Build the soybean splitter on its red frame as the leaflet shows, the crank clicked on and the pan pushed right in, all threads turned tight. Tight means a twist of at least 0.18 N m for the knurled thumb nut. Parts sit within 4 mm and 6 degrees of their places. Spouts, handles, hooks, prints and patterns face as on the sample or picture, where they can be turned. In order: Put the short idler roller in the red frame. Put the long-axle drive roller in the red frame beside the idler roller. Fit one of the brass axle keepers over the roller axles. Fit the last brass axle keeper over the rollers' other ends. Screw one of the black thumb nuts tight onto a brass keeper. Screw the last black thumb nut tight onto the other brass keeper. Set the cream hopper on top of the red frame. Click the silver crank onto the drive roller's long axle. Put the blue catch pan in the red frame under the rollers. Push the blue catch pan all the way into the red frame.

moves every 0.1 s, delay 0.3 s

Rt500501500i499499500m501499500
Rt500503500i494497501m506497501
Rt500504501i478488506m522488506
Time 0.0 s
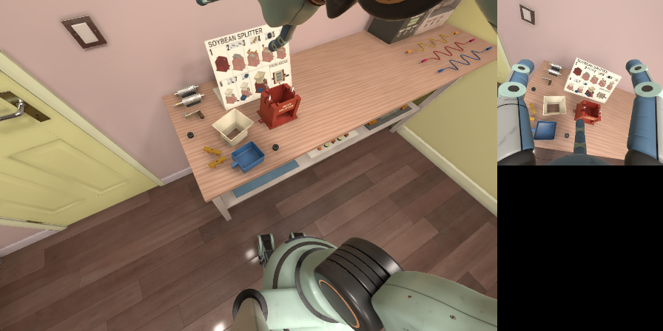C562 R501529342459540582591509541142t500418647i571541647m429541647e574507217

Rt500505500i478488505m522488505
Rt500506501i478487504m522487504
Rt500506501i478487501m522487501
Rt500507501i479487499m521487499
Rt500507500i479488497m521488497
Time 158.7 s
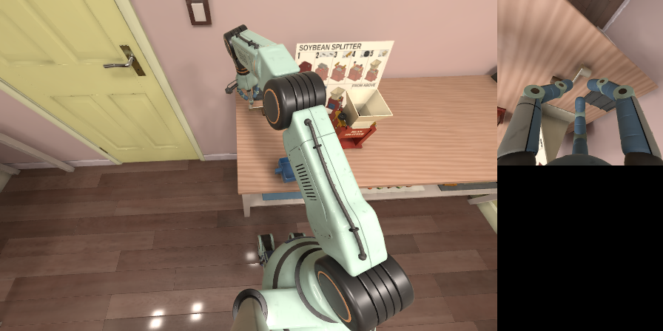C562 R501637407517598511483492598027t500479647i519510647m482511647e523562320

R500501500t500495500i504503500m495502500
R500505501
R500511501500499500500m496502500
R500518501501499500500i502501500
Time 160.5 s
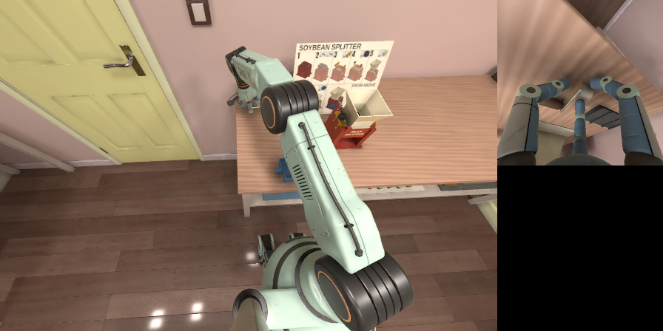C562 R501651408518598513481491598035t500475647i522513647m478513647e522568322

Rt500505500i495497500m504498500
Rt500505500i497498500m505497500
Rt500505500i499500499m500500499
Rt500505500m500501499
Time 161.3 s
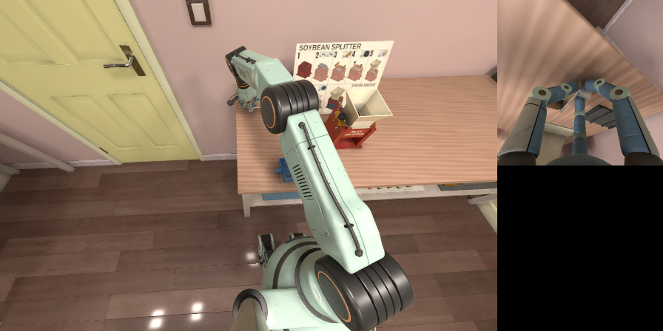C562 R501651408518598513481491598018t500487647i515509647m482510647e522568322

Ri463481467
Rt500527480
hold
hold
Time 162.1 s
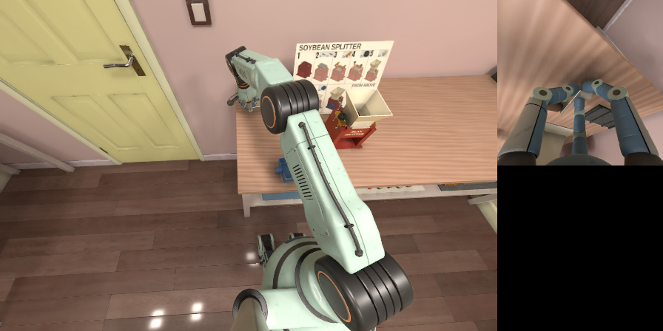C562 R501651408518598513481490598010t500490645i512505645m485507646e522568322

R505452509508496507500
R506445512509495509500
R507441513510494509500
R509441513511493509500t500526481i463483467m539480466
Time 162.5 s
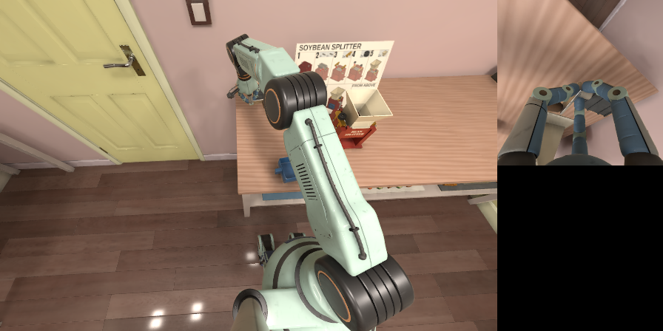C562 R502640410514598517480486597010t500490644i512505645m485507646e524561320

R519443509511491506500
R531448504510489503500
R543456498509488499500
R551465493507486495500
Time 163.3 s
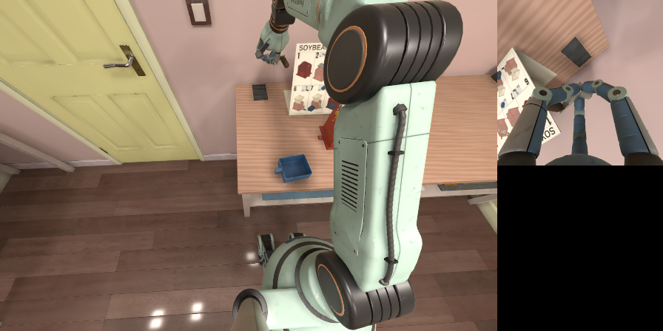C562 R521595416491590544458457580010t500490644i512506645m485507646e543530303

R560490483501486487500
R560493482500487486500
R559495481499487486500
R558496481499487486500i462483467m540481465
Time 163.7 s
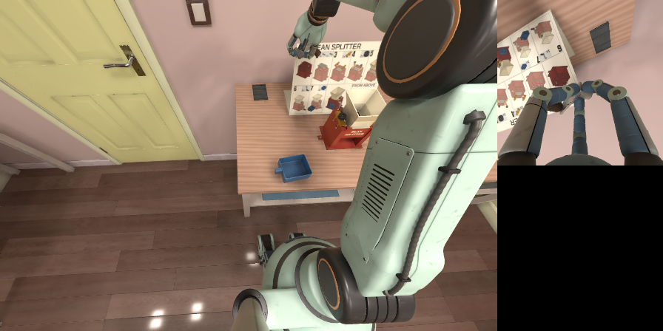C562 R548587410496588547435462566010t500490644i512506645m485507646e552521294

R559498481498487486500
R560499480497487486500
R559503479496487487500
R558505479495488488500
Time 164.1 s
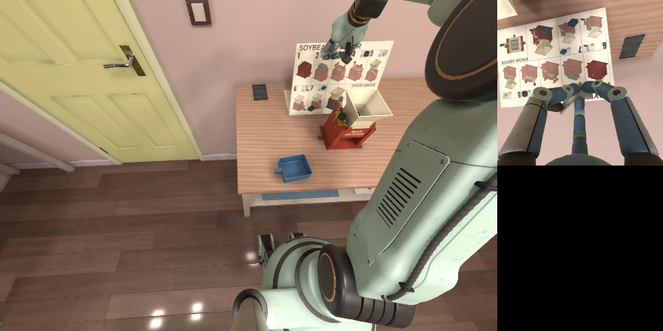C562 R574585402504588547417476551010t500490644i512506646m485507646e559516287

R558509478493487489500
R557514477491486491500t499525482i462484467
R554520477490487494500
R551525476488487496500
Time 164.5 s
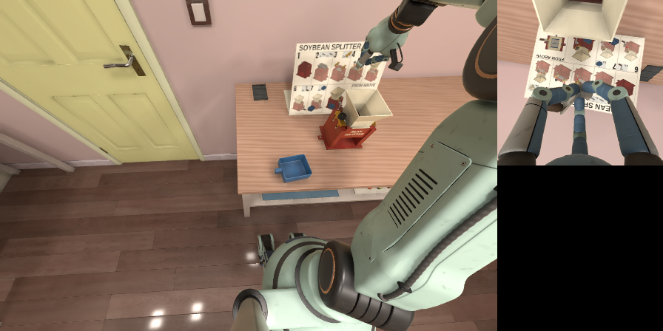C562 R601586393511589544406495534010t500490644i512506646m485507646e565515284

R545532475485488499500
R539539476483489503500
R531548476482491507500
R522552478481493510500
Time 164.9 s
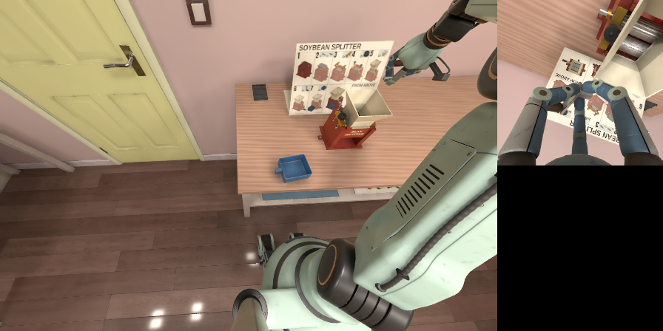C562 R625594382512594533401508513010t500490644i512506646m485507646e575520287

R512552481481495511500
R505547485483497511500
R500534490488499509500
R499521494493500505500
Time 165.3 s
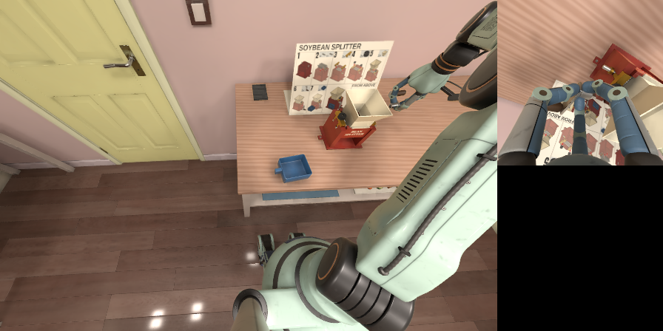C562 R639614371499600507400499497010t500490644i512506646m485507646e589533297

R499509497497500502500t499524483m540481464
hold
hold
R494499500499501501500
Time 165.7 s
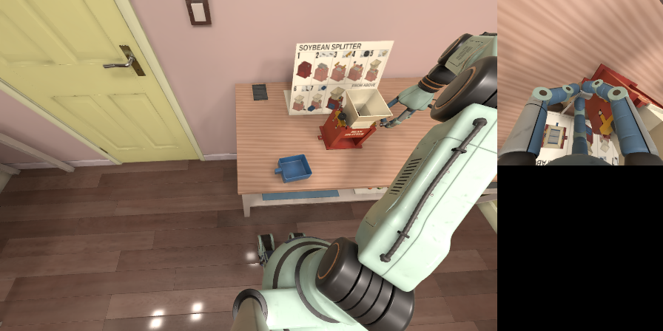C563 R639630365486598488401485496010t500490644i512506646m485507646e597548305

R489499500497501503500
R487500500
R488500499498501502500
R489499499
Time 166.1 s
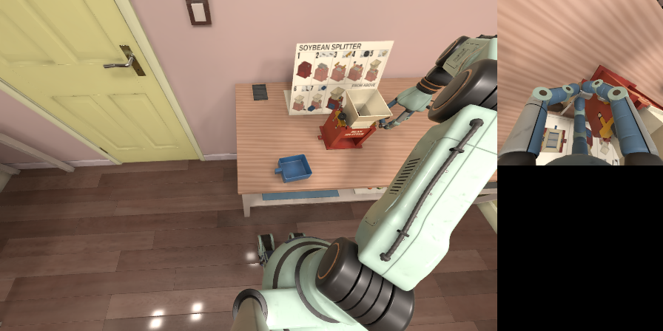C562 R638631365485598487401484496010t500490644i512506646m485507646e597548306

R491500500500500502500
R491500500500500502500
R492500499500501502500
R492500500
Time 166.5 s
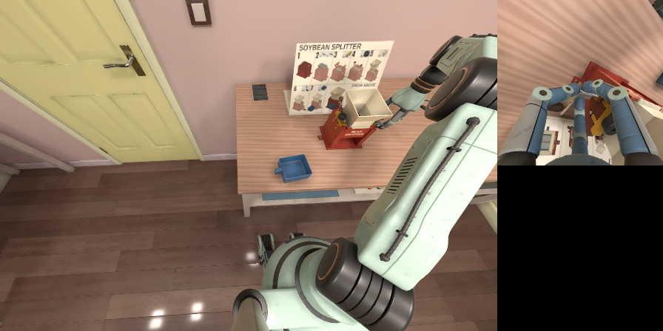C562 R633630364481597483402481498010t500490644i512506646m485507646e595548306

R493500500500500501500t499524484i461485467
R494500500
R493500500
R493500500
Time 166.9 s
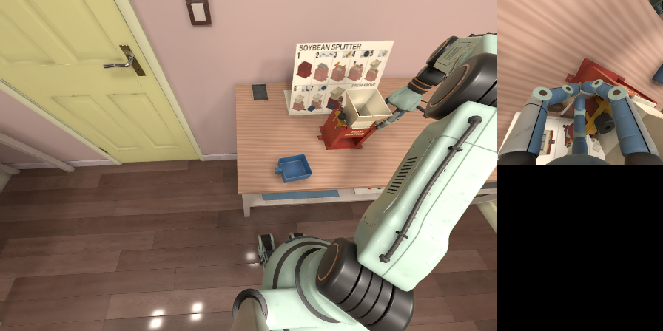C562 R629630364479596484402478499010t500490644i512505646m485507646e594546306

hold
hold
R497500500t499525483i461486468m541483463
R500500500
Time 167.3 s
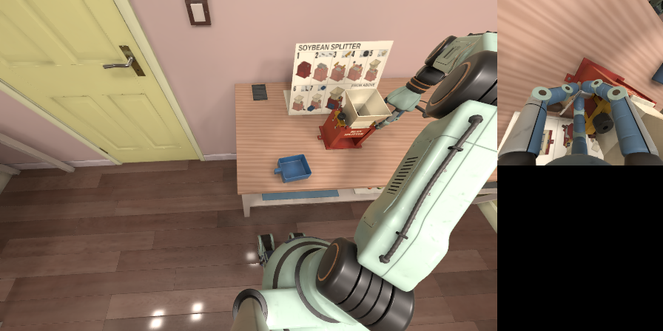C562 R628630364479596484402479498011t500489645i512505645m485506646e593546306

R502500500500500500500t499525483m540483464
R504500501
R504500501t499524484i461485467
R503500500
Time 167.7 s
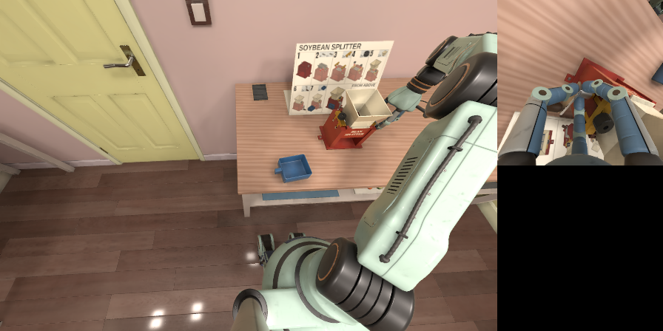C562 R629630364479596483402478498010t500490645i512505646m485507646e594546306

hold
hold
R499500500t499523485i461485467m541482464
R497500500500500501500
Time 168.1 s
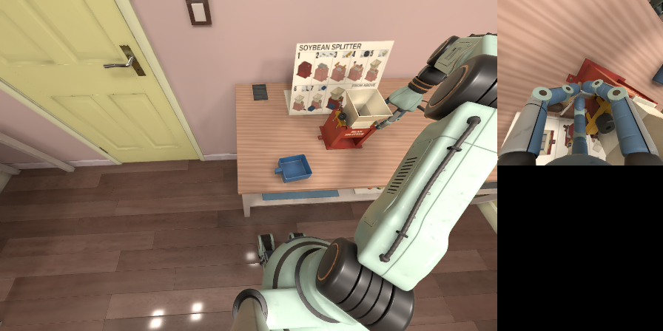C562 R630630364479596483402478498010t500490644i512506646m485507646e595547306

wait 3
Rt499512493i478491486m524490485
Rt500501500i499500500m501500500
Rt500498500i502501500m498501500
Rt500496500i503502500m497501500
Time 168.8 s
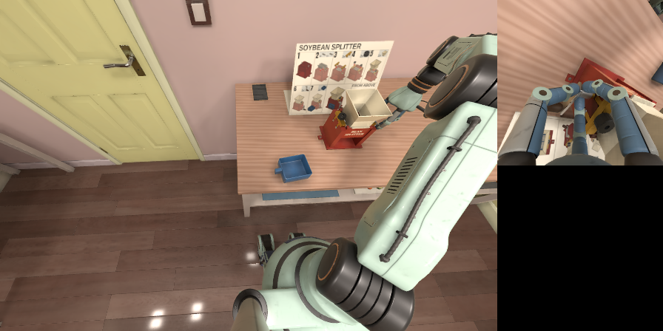C562 R630630364478596483403478498010t500490644i512506646m485507646e595547306

Rt500491500i507504499m494503499
Rt500488501i508505500m494504500
Rt500492501i506505500m496504500
Rt500496501i502502501m500501500
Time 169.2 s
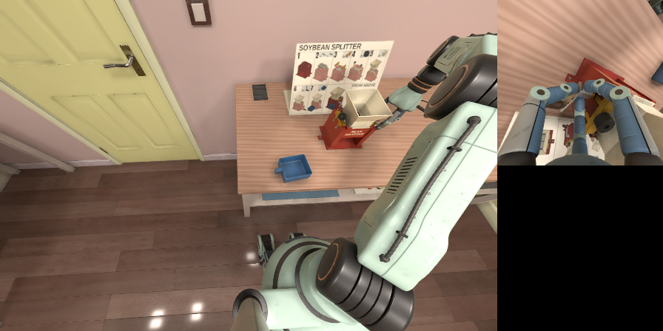C562 R630630364478596483403478498018t500486645i515507646m482509647e595547306

hold
hold
Rm501500500
hold
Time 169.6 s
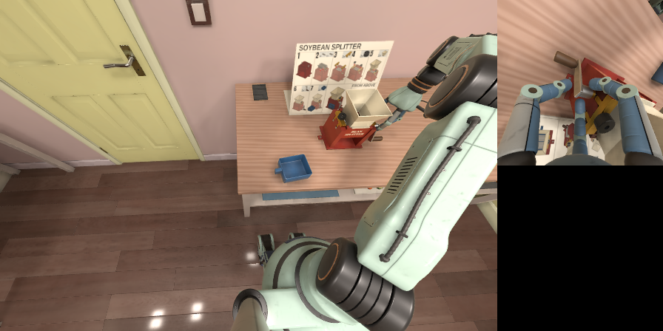C562 R630630364478596483403478498033t500477646i521512646m478512646e595547306

hold
hold
hold
hold
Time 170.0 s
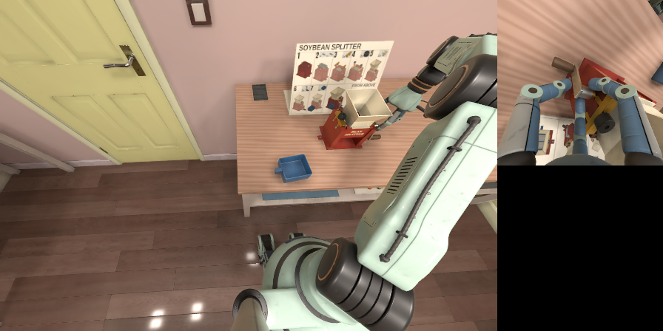C562 R630630364478596483403478498032t500476646i521512647m479512646e595547306

hold
hold
R501493501
R503484502
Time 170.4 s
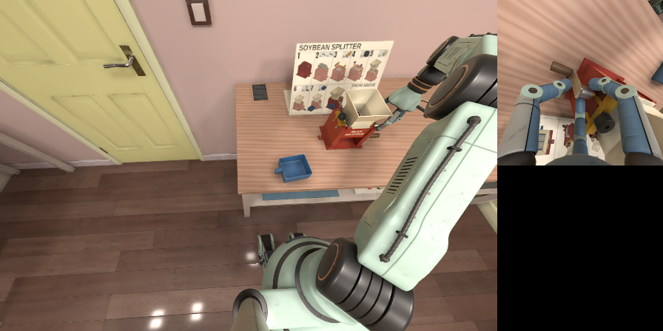C562 R630630364478596483403478498032t500476646i521512647m479512646e595547306

R504474503502500498500
R504465503504500496500
R502454502508501493500
R498449501512502491500
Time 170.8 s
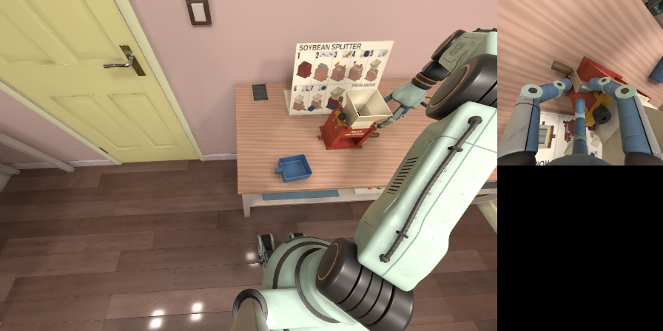C562 R631626365479596484402478498032t500476646i521512647m479512646e595547306

R487445496514507489500
R475450491513515489500
R461465484510525492500
R452483479507532497500
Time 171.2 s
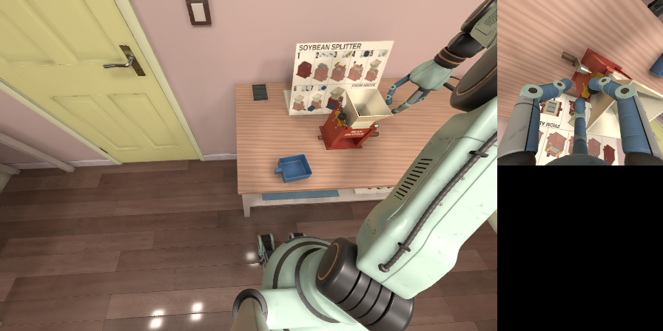C562 R631605366490599499401490499032t500476646i521512647m479512646e589534298

R447494477505534501500
R446500477504535503500
R447504477503535504500
R446507476503536506500
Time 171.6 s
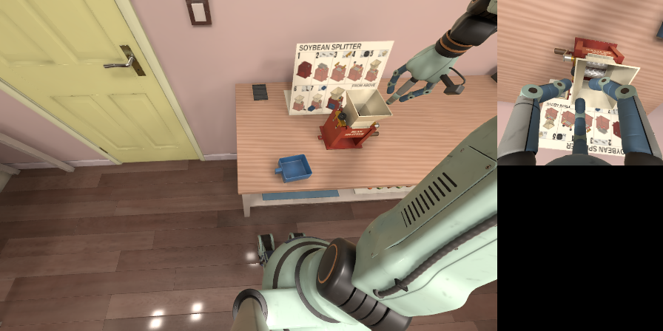C562 R613592359503599514407497538032t500476646i521512647m479512646e570514279

R446509476502536507500
R447510476502535507500
R449511477502535506500
R451512478502535506500
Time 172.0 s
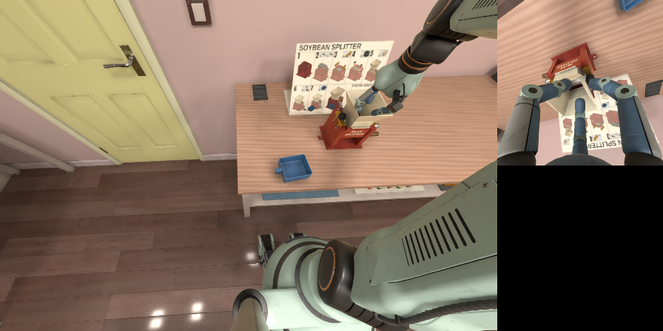C562 R589594349505598518440489579032t500476646i521512647m479512646e557506262

R455513480501533506500
R458514481501532506500
R461515483502532505500
R463515484502531504500
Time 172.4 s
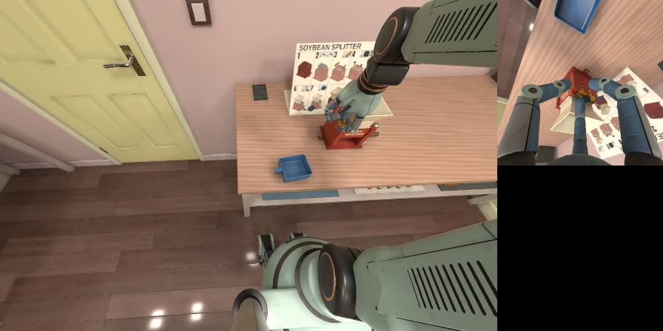C562 R567599338507598518489483598032t500476646i521512647m479512646e552503249

R466517485501531503500
R469519486501531503500
R471521488502531502500
R474523488502531501500
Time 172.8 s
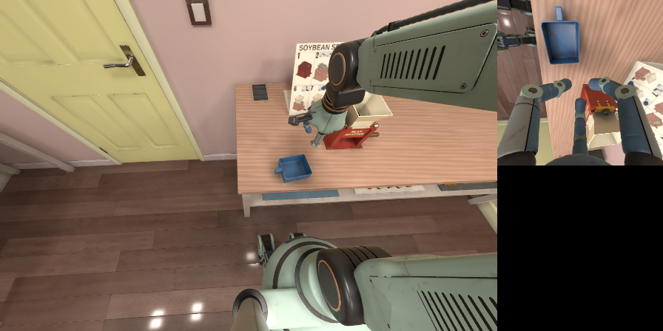C562 R550606330510598517536481591032t500476646i521512647m479512646e553503244

R477525489502531500500
R481528491502532498500
R486530493502531497500
R491529496502527496500
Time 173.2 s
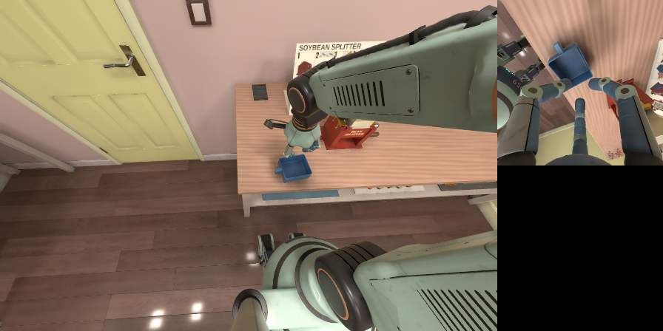C562 R538616324516598513573479565032t500476646i521512647m479512646e553503249

R496522497502520496500
R499515499502512497500
R500507499501506499500
hold
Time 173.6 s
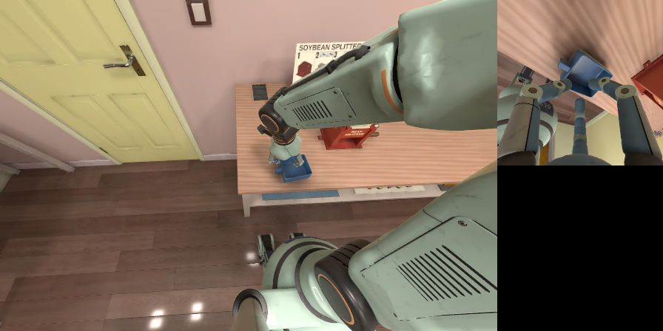C562 R533628321527596507592472528032t500476646i521512647m479512646e547506261

hold
hold
Rt500478501i490494500m509495501
hold
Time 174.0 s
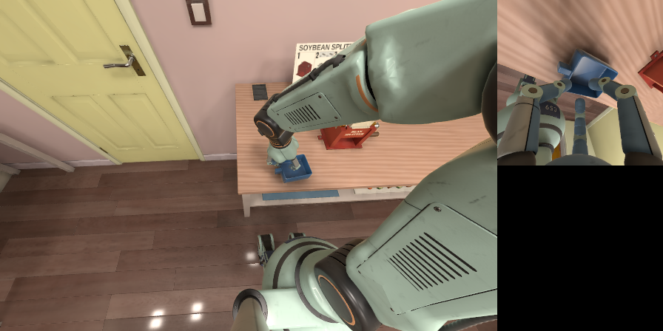C562 R533631321529596506593470520032t500476646i521512647m479512646e545507266

Rt500479500i491495500m510494500
hold
Rm503498499
hold
hold
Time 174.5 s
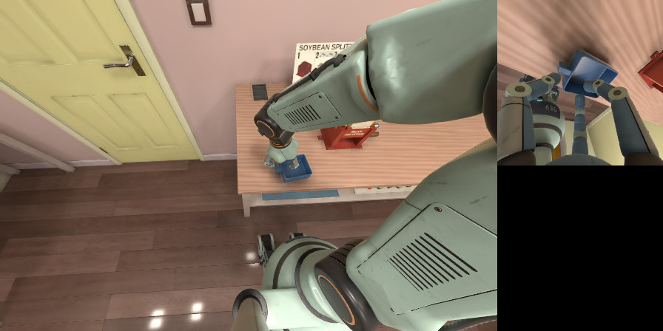C562 R533631321529596506594471520033t500456647i512507647m487508647e545507266

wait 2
R501505500500499500500
R501512500
R500518500
R500522500500499499500
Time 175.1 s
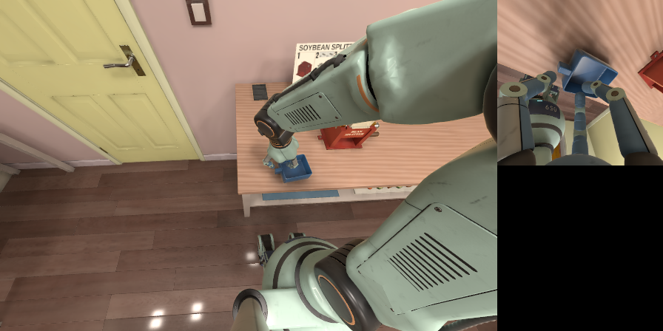C562 R533631321529596506593471520032t500451647i511506647m490506647e545507266

R501522500
R500518500
R500513500
R500511500
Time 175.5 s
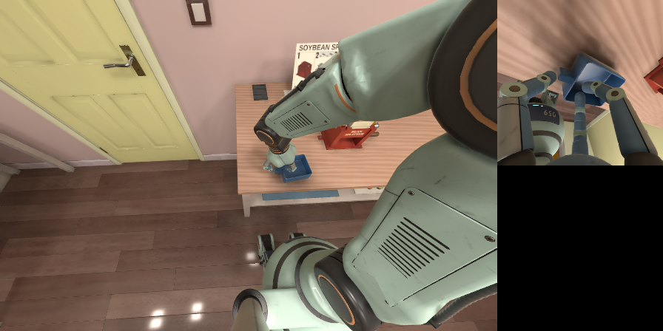C562 R534639321530595506593470521032t500451647i511506647m490506647e542509271

hold
R500502500
hold
hold
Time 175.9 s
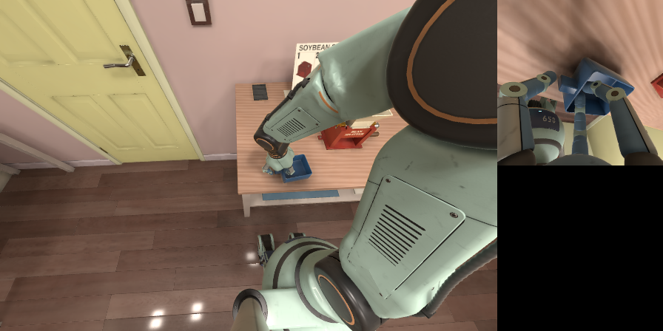C562 R534645321530595506593470521032t500451647i511506647m490506647e540512276

Rt500505500i495497500m504498500
hold
Rt500505500i495497500m504498500
Rt500505500i496498500m504497500
Rt500505500i496498499
Rt500505500
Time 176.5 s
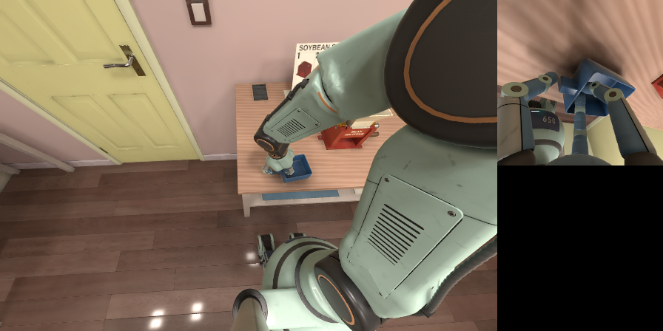C562 R534645321530595507593470521026t500455647i508504647m492505647e540512277

Rt500505499i492496495m508496496
Rt500514496i481490487m518490487
Rt500523492i472484476m527485477
Rt500525491i470483473m529484474
Rt500525492i470484474m529484475
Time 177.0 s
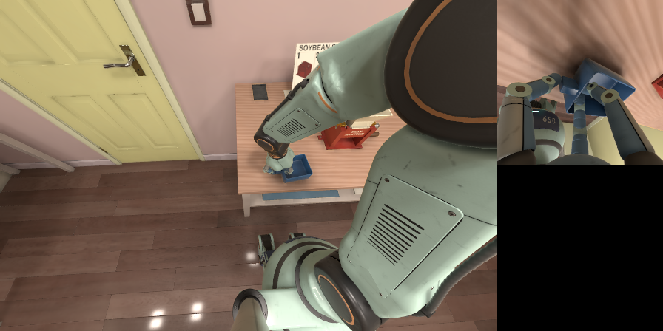C562 R534645321530595507593470521021t500459647i506503648m493503648e540512277

hold
hold
R500493500
R502486499501499500500
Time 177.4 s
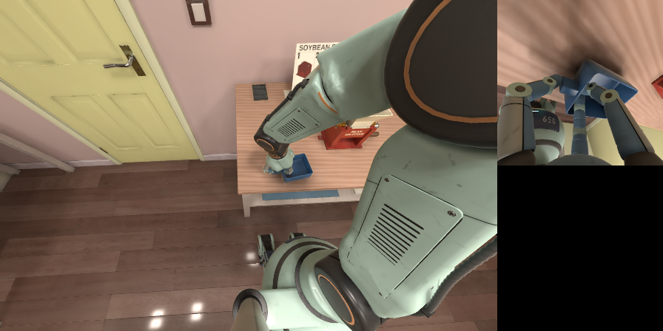C562 R534645321529595507593470521017t500461646i505502647m495502646e540512277

R511483497501494503500
R522483496501488506500
R532488495501483508500
R537493494501479507500
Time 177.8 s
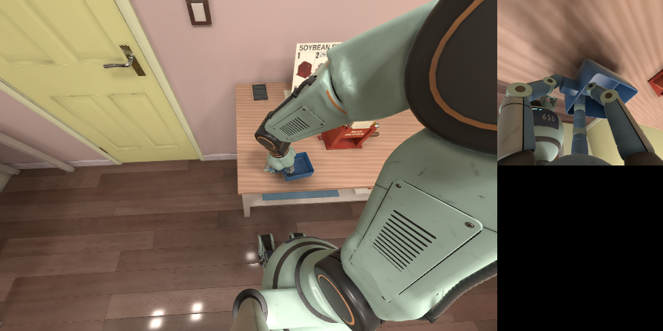C562 R535641321528596508593470523017t500461646i505502647m495502646e541511274

R537495495502479504500
R535495496501480501500
R534495497500481500500
R533494497500482499500
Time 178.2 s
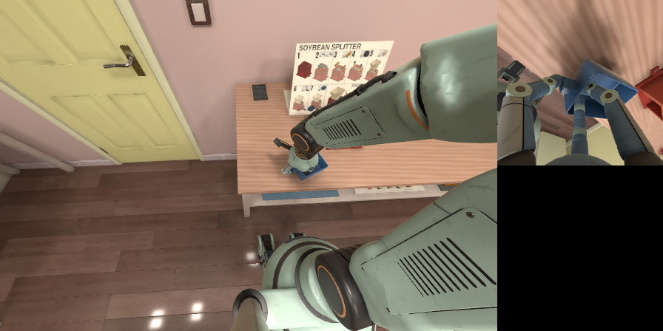C562 R548637319514598515586480547017t500461646i505502647m495502646e550505261

R532494498500482497500
R532495498499481496500
R534495499499481496500
R534496499499482496500
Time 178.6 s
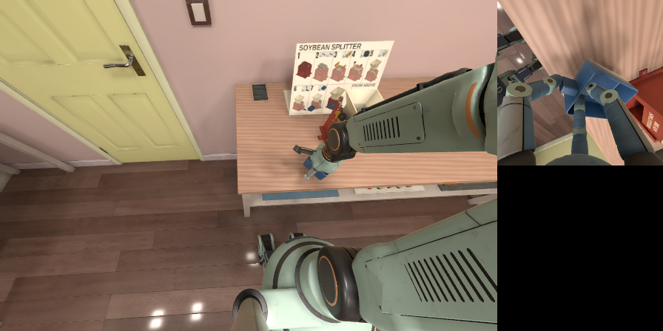C562 R563635318509598519570480568017t500461646i505502647m495502646e553504254

R534498499499481496500
R534500499499481497500
R534503500500481497500
R533506500500482497500
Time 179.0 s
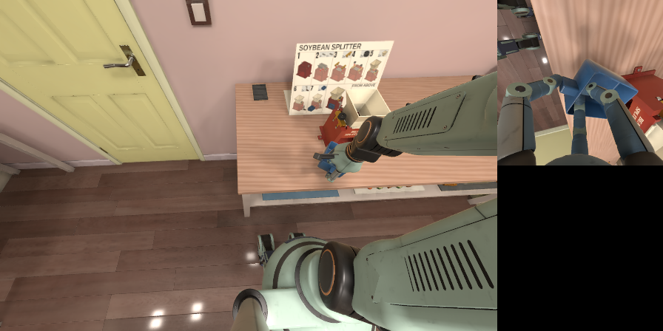C562 R578633317508598521548478585017t500461646i505502647m495502646e553504253

R534509500500481498500
R535512501500481498500
R532515502500483498500
R528516502500484499500
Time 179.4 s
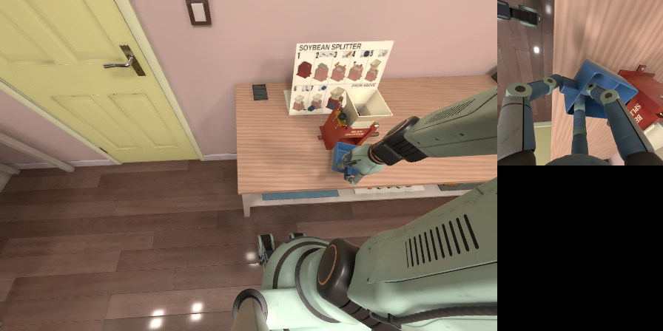C562 R592635318505597522522477595017t500461646i505502647m495502646e557505259

R520512501501488500500
R512508501501493500500
R505504500500497499500
hold
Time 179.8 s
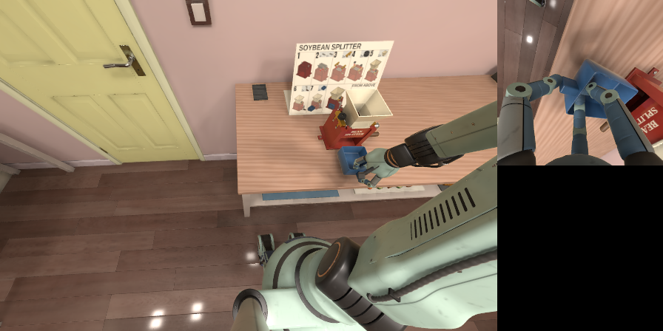C562 R605641318499597523498477597017t500461646i505502647m495502646e567509268

hold
hold
R499499506501500501500
R499499512
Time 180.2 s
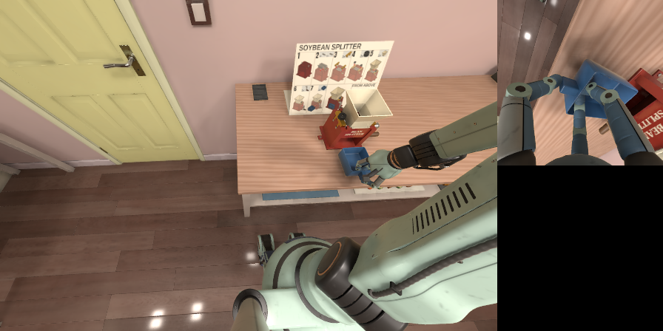C562 R608643319499597523494477597017t500461646i505502647m495502646e571510271

R499500520501499501500
R498500526
R498499529
R497499530
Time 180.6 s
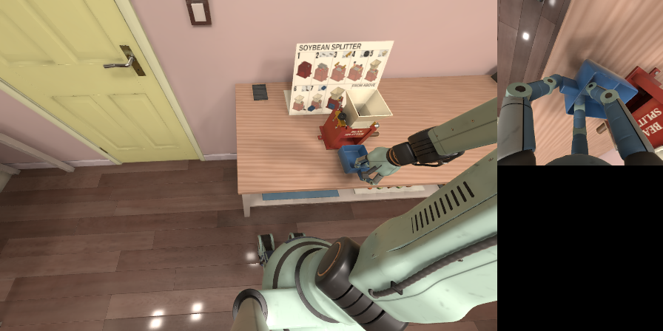C562 R607643322498597524494476597017t500461646i505502647m495502646e571511272

R498499530
R498500529
R498500527
R498501524
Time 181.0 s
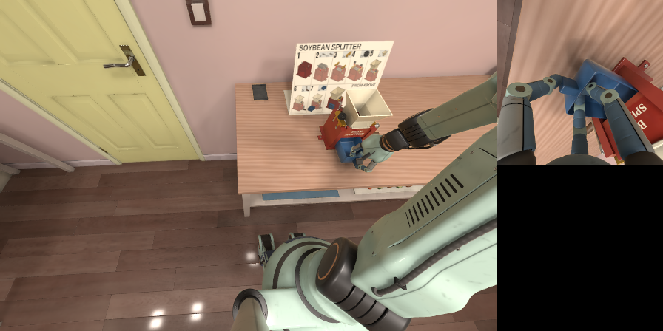C562 R606643335497597524493476597017t500461646i505502647m495502646e572514277

R499501518
R499502511
hold
R500500501
